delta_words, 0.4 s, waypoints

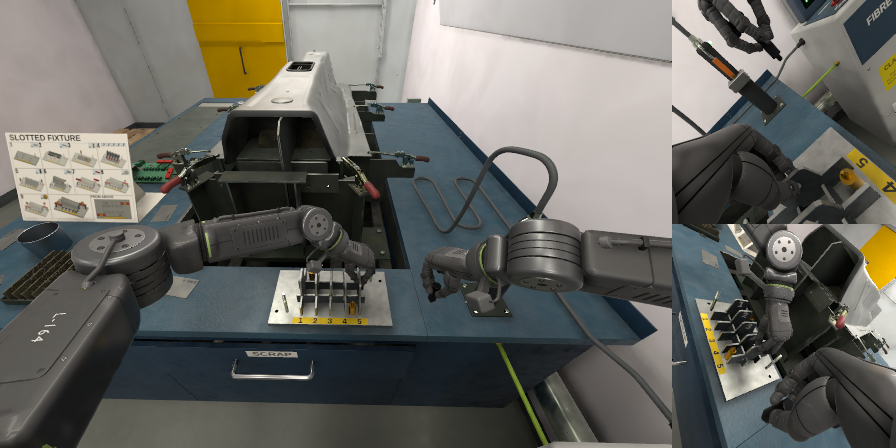R 180 395 280, -1 100 0, -50 0 87, 5, tips 10 29 104, 19 42 103, 1 50 105, -8 36 47, -18 35 43. L 58 497 381, 7 100 3, -100 6 3, 0, tips 13 -32 104, 19 -45 106, 5 -45 105, -8 -36 47, -18 -35 43. Base. Head 0 40. Camera 1333, 0 65 76, 100 0 0

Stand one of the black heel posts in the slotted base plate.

R left 1 tipaway 0 close 5t497514494i500500500m504487493r500499500l501499500 L down 8 cw 1 close 1t502484494i498510495m500507496r500500500l500500500 B500500500 E501500
